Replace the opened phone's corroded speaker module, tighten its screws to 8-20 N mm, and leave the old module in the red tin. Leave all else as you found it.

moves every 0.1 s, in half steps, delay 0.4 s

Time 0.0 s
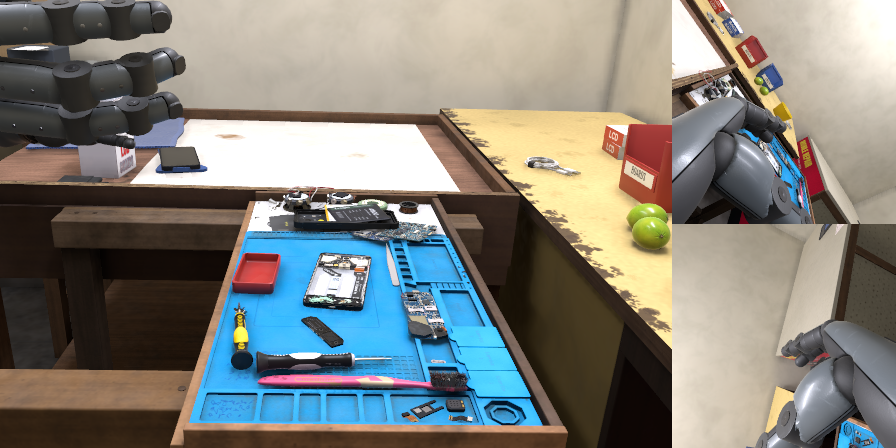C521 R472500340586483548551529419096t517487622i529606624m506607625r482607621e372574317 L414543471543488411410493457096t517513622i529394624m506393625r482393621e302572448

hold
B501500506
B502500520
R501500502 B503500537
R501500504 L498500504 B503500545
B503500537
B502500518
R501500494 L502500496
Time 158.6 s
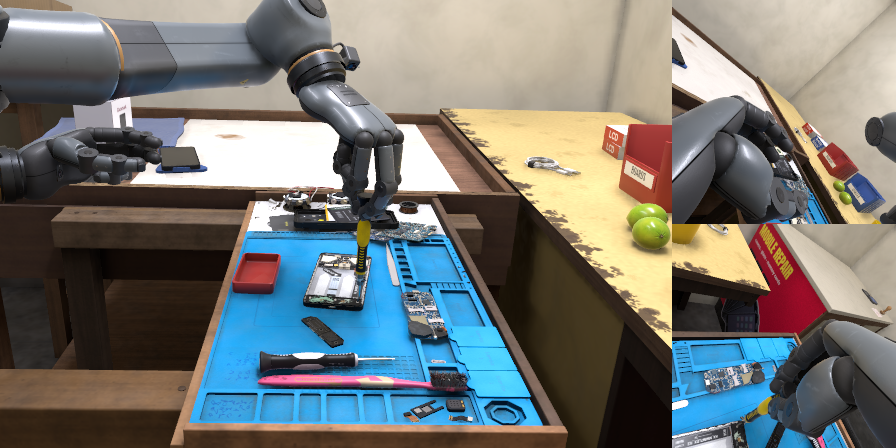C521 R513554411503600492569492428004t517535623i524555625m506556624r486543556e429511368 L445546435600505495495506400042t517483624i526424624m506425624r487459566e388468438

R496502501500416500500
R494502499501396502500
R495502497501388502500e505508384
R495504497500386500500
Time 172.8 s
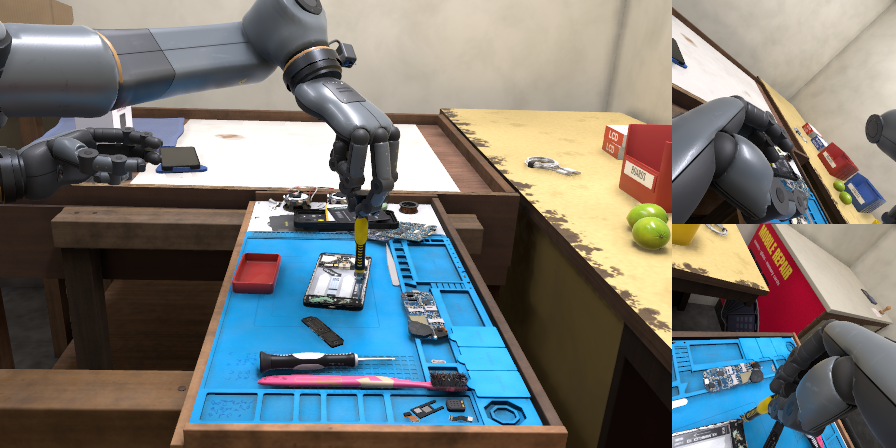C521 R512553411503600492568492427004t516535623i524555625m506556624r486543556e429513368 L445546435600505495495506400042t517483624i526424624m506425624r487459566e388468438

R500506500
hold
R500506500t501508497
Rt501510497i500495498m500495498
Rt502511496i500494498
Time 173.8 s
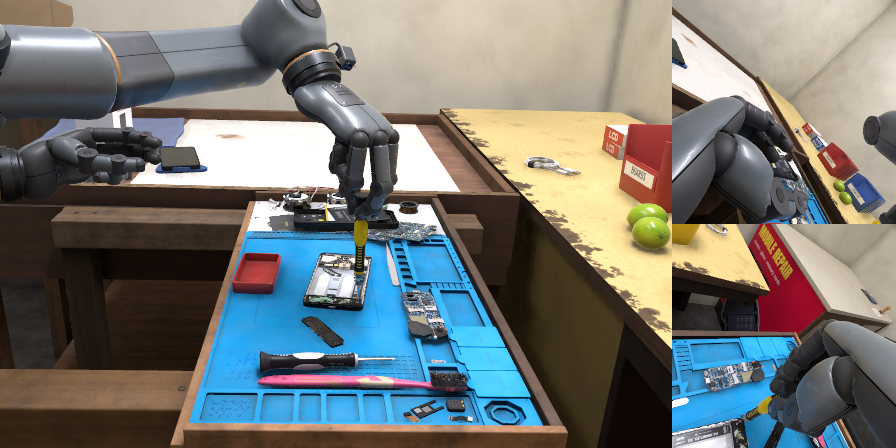C521 R512554411504600492568492427004t517535623i524555625m506556624r486543556e429514368 L445546435600505495495506400042t517483624i526424624m506425624r487459566e388468438

R496504498500406500500
R496504498501392502500
R496504495501386502500
R495506494500386500500
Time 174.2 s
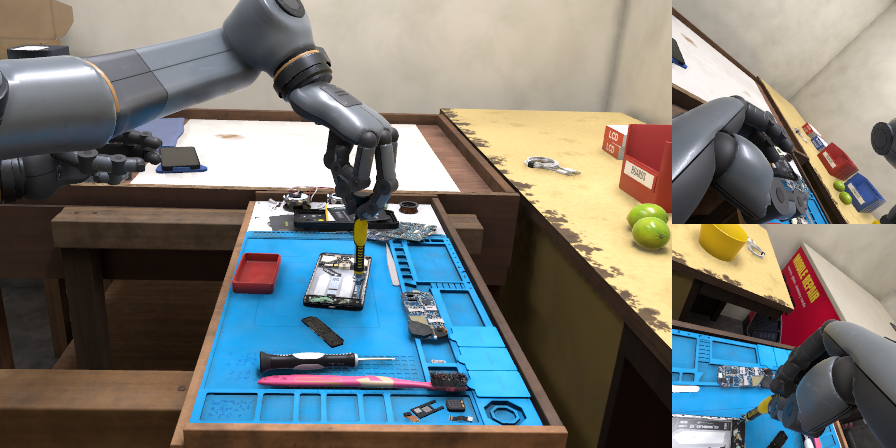C521 R511554412506600494590492456004t517535623i524555625m506555624r486543556e434523350 L445546435600505495495506400042t517483624i526424624m506425624r487459566e388468438

R497506492500388500500
R498506494501394502500
R501506492501398502500
R501506492500402500500
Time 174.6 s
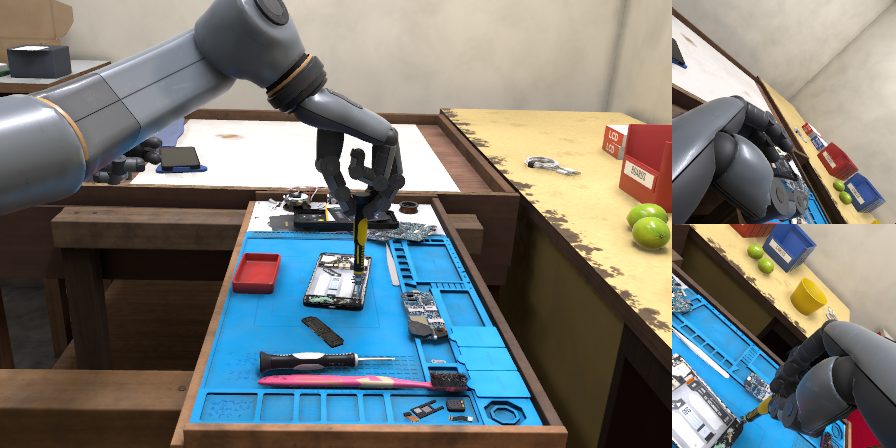C521 R511554411508600499594492533004t517535622i524555625m506556624r486543556e434527328 L445546435600505495495506400042t517483624i526424624m506425624r487459566e388468438

R502506493500414500500
R502506496501424502500
R502504496501432502500
R499504498500454500500
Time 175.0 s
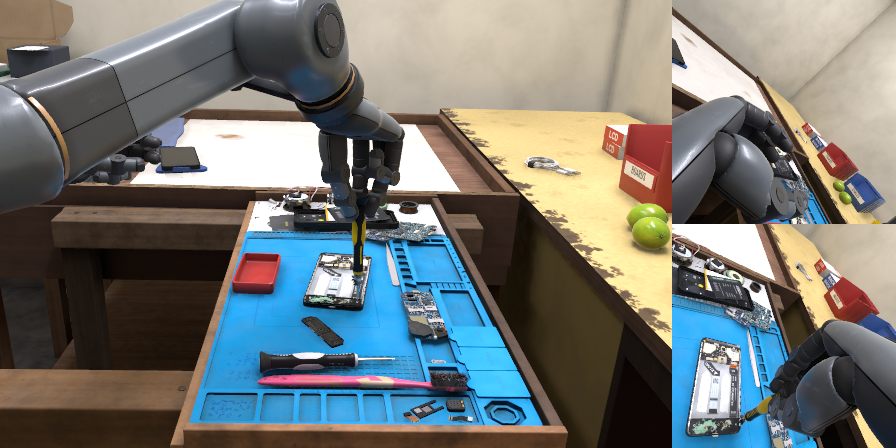C521 R510554410506600505545493589004t517535622i524555625m506556624r486543556e436522325 L444546435600505495495506400042t517483624i526424624m506425624r487459566e388468438

R497504500498480501500
Rt500510497
hold
R500504500500500500500
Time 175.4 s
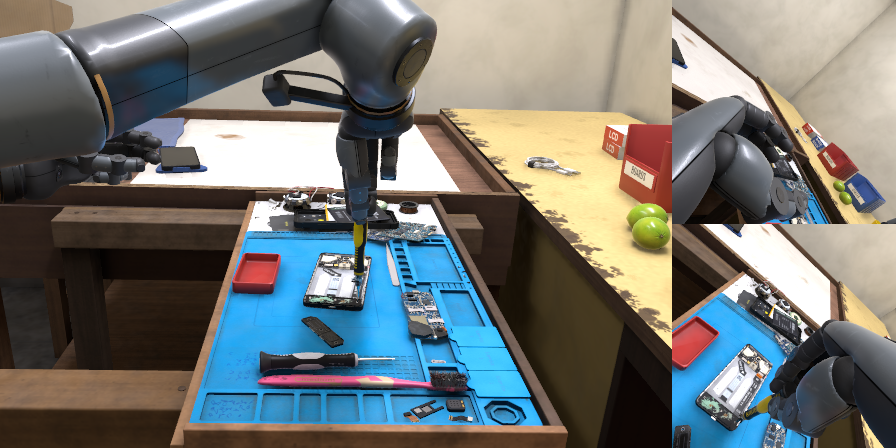C521 R511554409503600509494492599004t517535622i524555625m506556624r486543556e438514339 L445546435600505495495506400042t517483624i526424624m506425624r487459566e388468438

R501498502
R500492500500502500500
R500490500500524500500t501509497i500495498
R500494500500550500500t501506498i500496498m500496498
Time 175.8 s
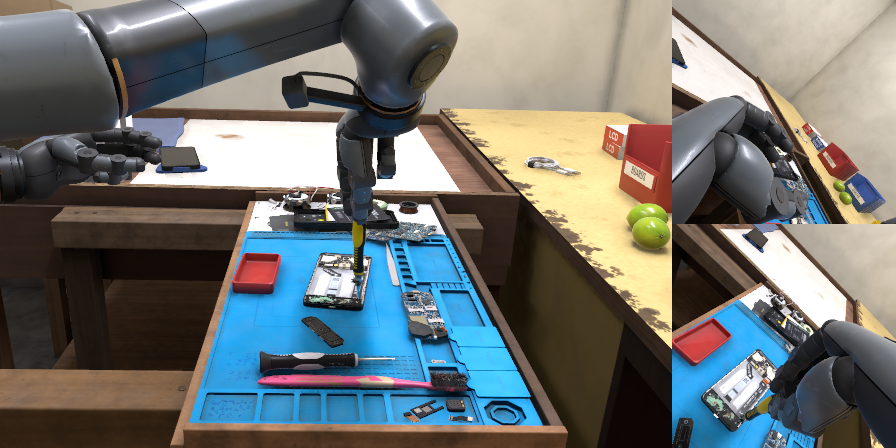C521 R510554409502600508489492599004t516535623i524555625m506556624r486543556e438513340 L445546435600505495495506400042t517483624i526424624m506425624r487459566e388468438

R498498501500564500500t501507498
R495500504500574500500t501509497i500495498e487538439
R496500508500588500500t501510497i500494498m500495498e480556465
R498500507503600500500t501511497e482558494
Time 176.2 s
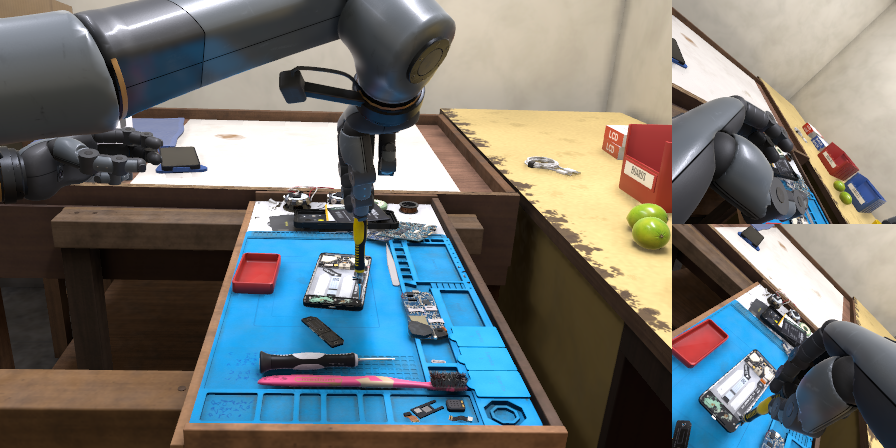C521 R510552409503600507501492600004t516535623i524555625m506556624r486543556e437517333 L445546435600505495495506400042t517483624i526424624m506425624r487459566e388468438

R501498507503608500500
R502498506502612499500
R503500508499614498500
R505498506500614500500
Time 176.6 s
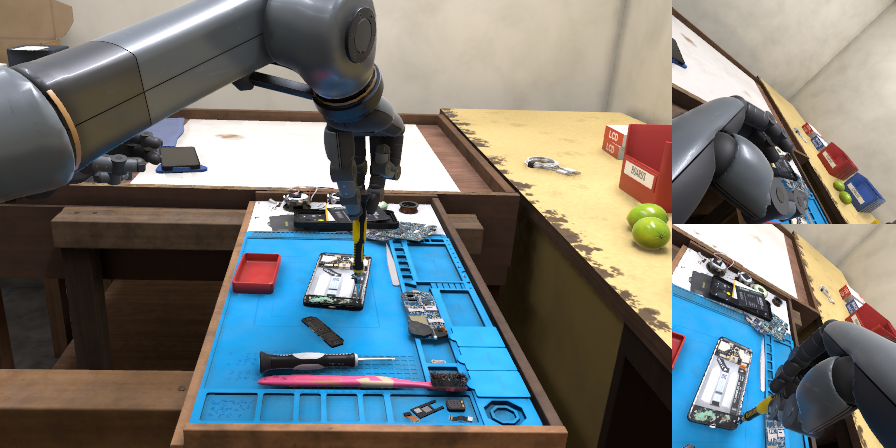C521 R510553410507600504557493582004t517535623i524555624m506556624r486543556e434527325 L445546435600505495495506400042t517483624i526424624m506425624r487459566e388468438

R505498506500614500500
R502500503497606500500
R501500502497586500500e493448600
R501500502498570501500e490436584
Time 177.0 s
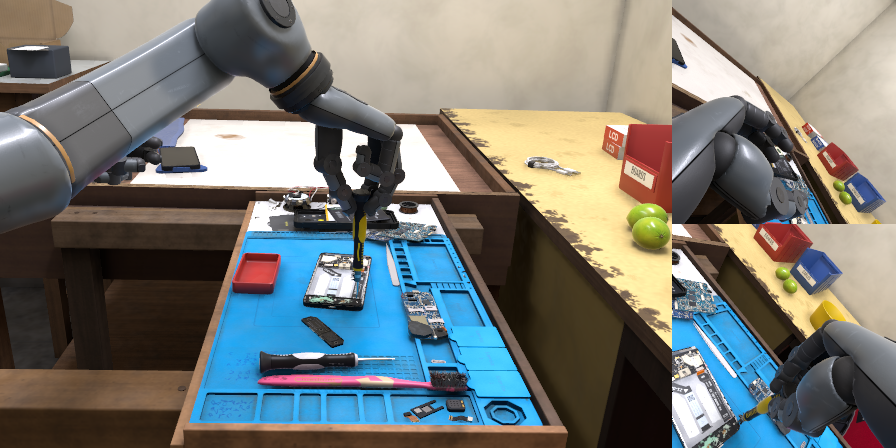C521 R511552411508600499599492514004t517535623i524555624m506556624r486543556e433530338 L445546435600505495495506400042t517483624i526424624m506425624r487459566e388468438

R503500500498562501500e480430590
R500498497498546501500 L500500497
R500494497500522500500 L500500500
Rt501508497i500495498
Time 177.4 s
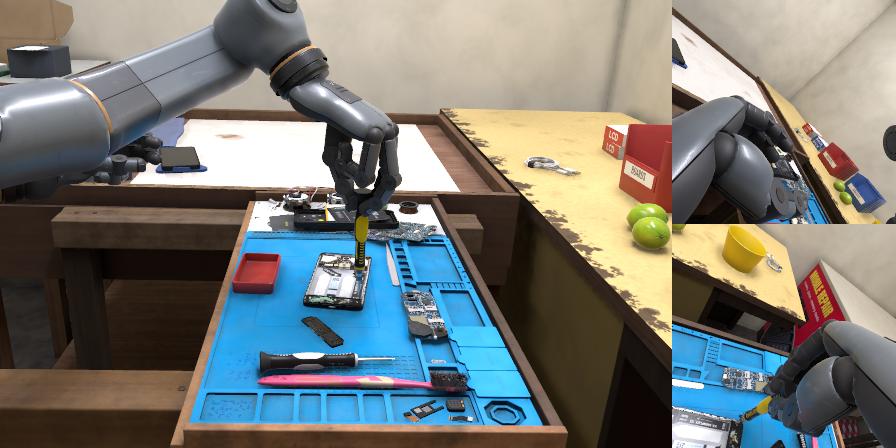C521 R512553411505600494584492447004t517535623i524555624m506556624r486543556e431520360 L445546435600505495495506400042t517483624i526424624m506425624r487459566e388468438

R500500500t501506498m500496498
hold
Ri500496499
R497500500m500497499
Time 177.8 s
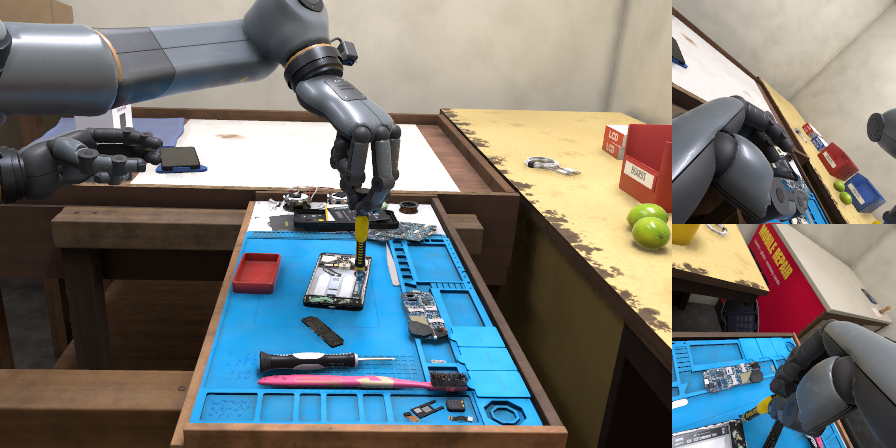C521 R512552411503600493567492426004t517535623i524555624m506556624r486543556e428513370 L445546435600505495495506400042t517483624i526424624m506425624r487459566e388468438

R495502494
R497504492
hold
R500500500
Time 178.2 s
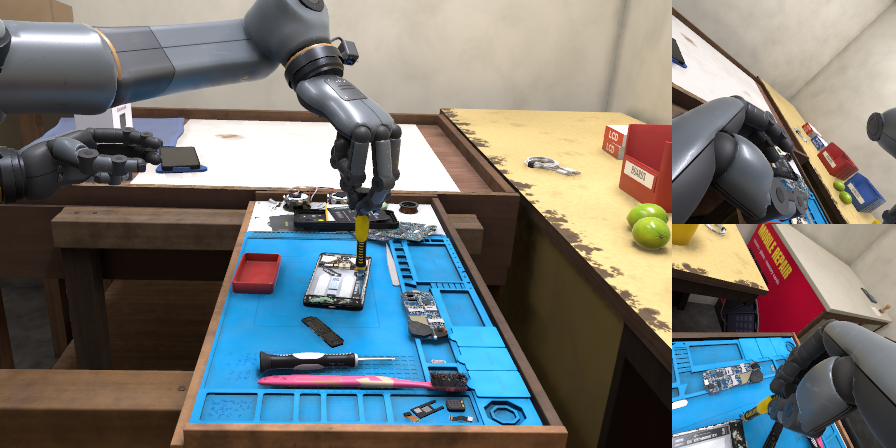C521 R512552411503600493567492426004t517534623i524555624m506555624r486543556e428513370 L445546435600505495495506400042t517483624i526424624m506425624r487459566e388468438

hold
hold
hold
R502500499
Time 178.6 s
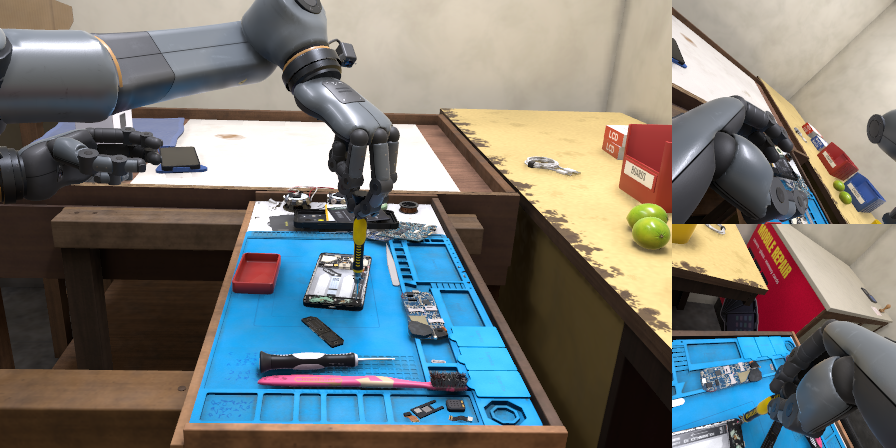C521 R511553410503600493567492426005t517534623i524555625m506556624r486543556e429514368 L445546435600505495495506400042t517483624i526424624m506425624r487459566e388468438

hold
hold
R500500500
R500502500
R500506500
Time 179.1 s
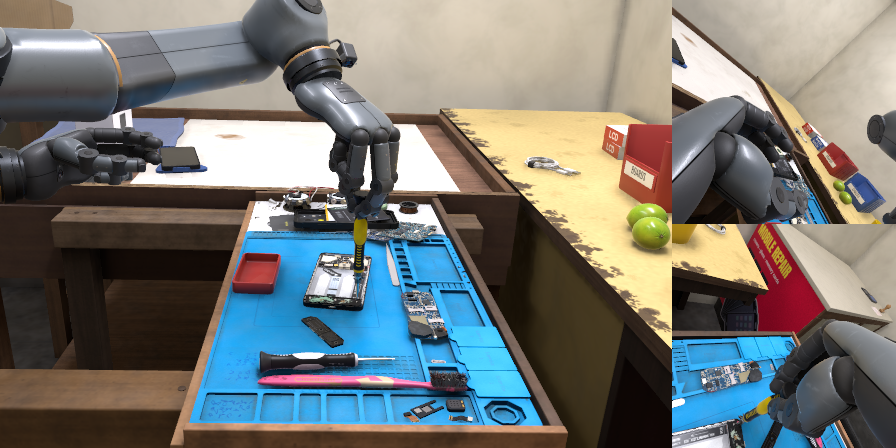C521 R512553410503600493567493426005t517534623i524555625m506556624r486543556e429514368 L445546435600505495495506400042t517483624i526424624m506425624r487459566e388468438

R500508500
R500506500
R500506500
Rt501509498i500495498m500495498
Rt501510497
Rt501511497i500494498
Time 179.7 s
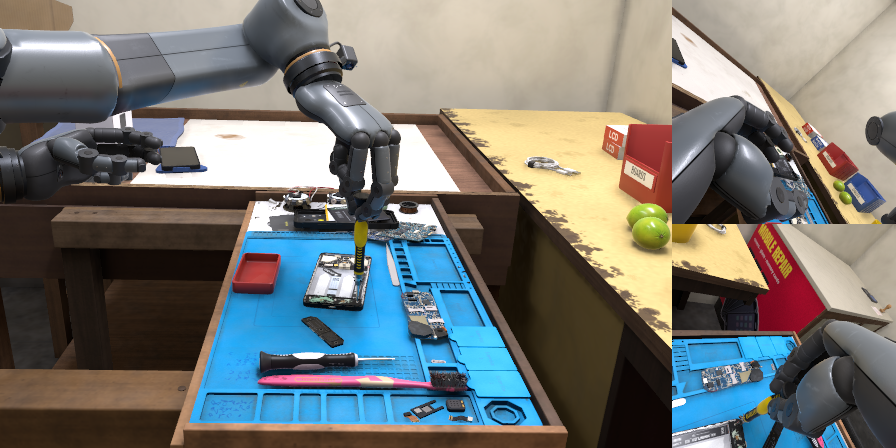C521 R512554410503600493567492426004t517534623i524555625m506556624r486543556e428514368 L445546435600505495495506400042t517483624i526424624m506425624r487459566e388468438

R500506500500494500500
R498508501498470501500
R500506500498446501500e519558421
R500504497500432500500
R500504497500416500500
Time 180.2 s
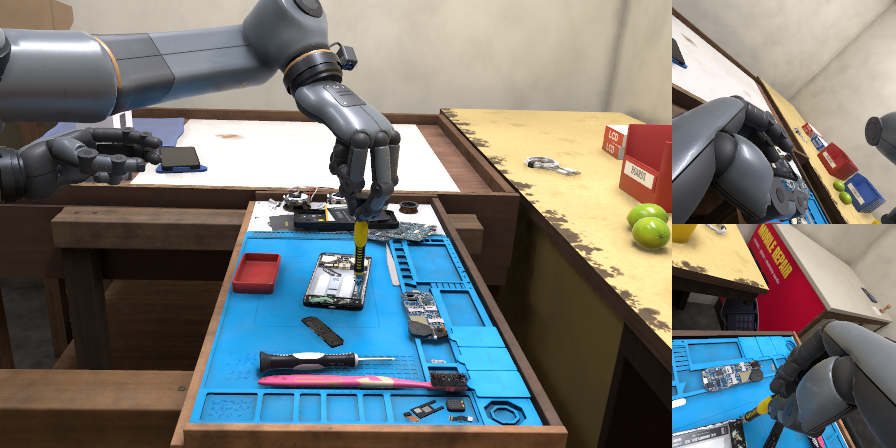C521 R512554411504600493569492428004t517535623i524555625m506555624r486543556e429515367 L445546435600505495495506400042t517483624i526424624m506425624r487459566e388468438

R500506500500398500500
R497506500501388502500
R496506498501386502500 L500500500
R498506497500388500500
